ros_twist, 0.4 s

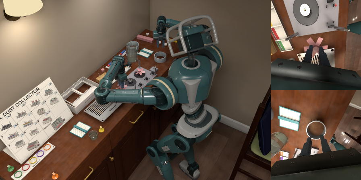R 507 -291 126, 0 1 -100, -75 -66 0, 29. L 441 170 74, -1 0 -100, -97 23 1, 21. Base. Camera -644 1026 1359, 53 -48 -70, -69 -72 -4

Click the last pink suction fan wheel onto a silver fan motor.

right_twist: {linear: {x: 0.000, y: 0.000, z: 0.000}, angular: {x: 0.00, y: 0.00, z: 0.00}}
right_gripper: {position: 0.029}
left_twist: {linear: {x: 0.056, y: -0.206, z: 0.000}, angular: {x: -0.01, y: 0.00, z: -0.26}}
left_gripper: {position: 0.000}
cmd_vel: {linear: {x: 0.000, y: 0.000}, angular: {z: 0.000}}
